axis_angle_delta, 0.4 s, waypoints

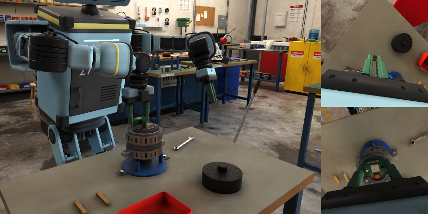R 368 -30 173, 1 0 -100, 14 99 0, 57. L 515 233 230, 37 -2 -93, 26 -96 13, 12. Base. Camera 1069 -671 485, -65 71 -27, 73 68 1

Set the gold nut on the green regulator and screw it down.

right position: -0.1 -0.1 -1.2; rotation: 0.85 0.49 0.18 0.1; gripper: 4.7
left position: 0.0 0.0 0.0; gripper: 0.0
base: 0.0 0.0 0.0
